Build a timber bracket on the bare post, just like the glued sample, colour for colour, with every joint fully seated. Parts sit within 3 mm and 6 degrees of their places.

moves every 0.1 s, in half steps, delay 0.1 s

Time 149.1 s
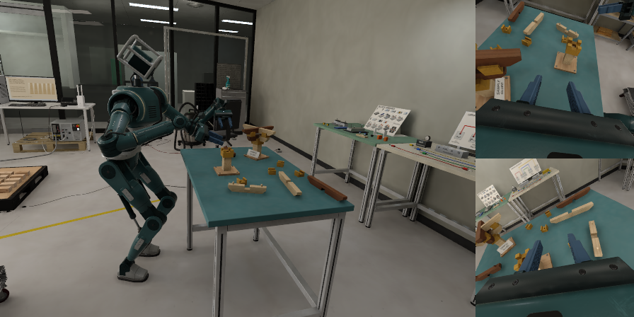C518 R489586564590540517511516402051e373585525 L489586669528558423406500466050e422601739

R534594445487516510500 L497474603500498500500
R532592444487516510500 L498474602500496500500
R531592446489516512500 L497474600e481482541
R528580453489514512500 L496478588500498500500e486484532
R522564464491510508500 L498484569
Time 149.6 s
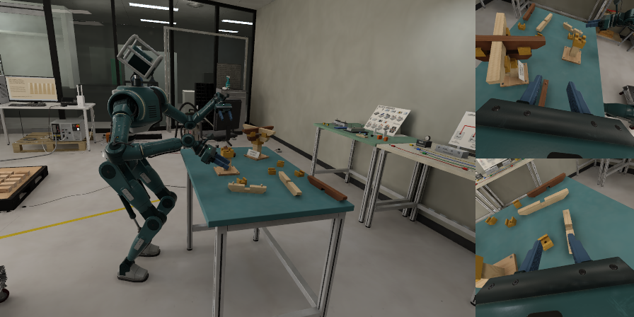C518 R498614547586552498495504400051e379596532 L488578698530557424407500464050e416595754

R514544475494508505500 L499488544
R508522486 L499492524
R502508494
hold
hold
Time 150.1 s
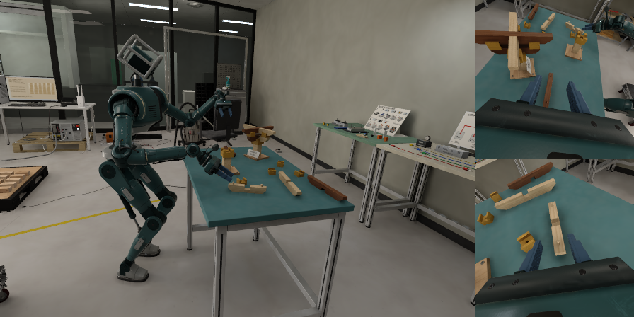C518 R501622543584554492491500400051e381598534 L487576707530558424407500463050e415594757

L500500500
hold
R508506499499500502486
R520516497
R531526496
R535532494
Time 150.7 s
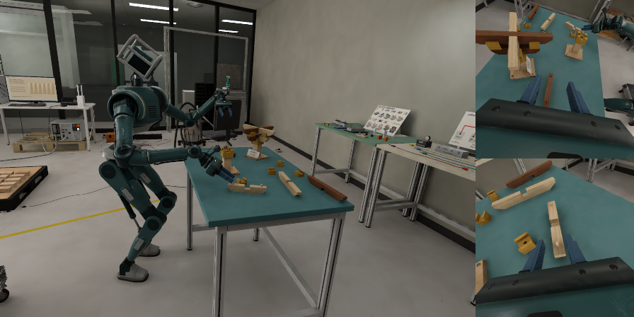C518 R504625542583555492490500400037e385599536 L487576707530558424407500463050e415594757

R532532494
R522528497
R514522498
R510518500
R507512500
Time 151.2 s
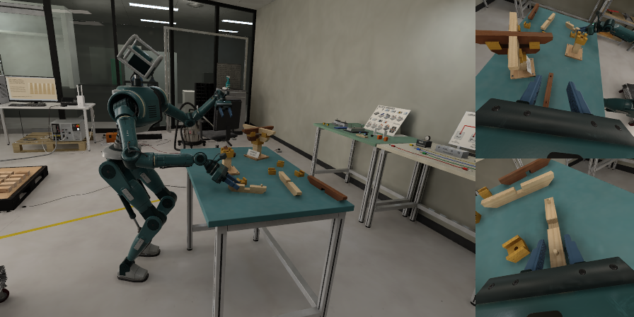C518 R510632541583555492490500400037e390602540 L487576707530558424407500463050e415594757

R503506500
hold
hold
R500500500500500500463
hold
hold
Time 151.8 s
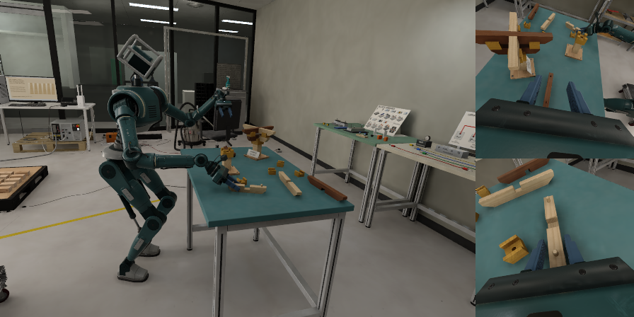C518 R510633541583555492490500400030e390602541 L487576707530558424407500463050e415594757

hold
hold
hold
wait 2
R500480500 L500526500
R499458502 L500554500502498501500
